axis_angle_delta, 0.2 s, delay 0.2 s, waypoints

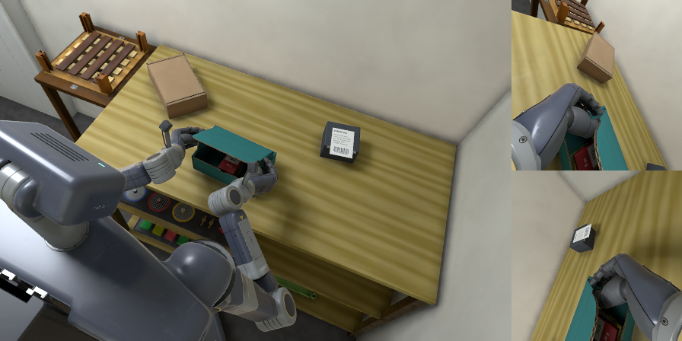R 521 -161 137, 85 42 -32, 29 -88 -39, 4, tips 14 38 122, 21 53 124, 5 60 126, -12 62 121, -27 60 109. L 531 53 137, 81 -49 -32, -36 -85 39, 3, tips 13 -38 122, 21 -53 123, 4 -60 126, -12 -62 121, -27 -67 109. Base. Camera -64 -339 1053, 50 17 -85, 42 -91 7

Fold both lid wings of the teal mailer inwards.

right position: -0.3 0.5 -0.7; rotation: 0.01 -0.93 0.36 2.8; gripper: 0.0; thumb: 0.3 1.1 -0.4; index: -0.1 -0.4 -0.2; middle: 0.0 -0.7 -0.3; ring: 0.0 -0.1 0.0; little: 0.0 0.0 0.0
left position: -0.3 -0.3 -0.7; rotation: -0.08 -0.93 -0.35 2.9; gripper: 0.0; thumb: 0.3 -1.1 -0.4; index: 0.0 0.4 -0.1; middle: 0.0 0.7 -0.3; ring: 0.0 0.0 0.0; little: -0.1 0.1 0.0
base: 0.0 0.0 0.0
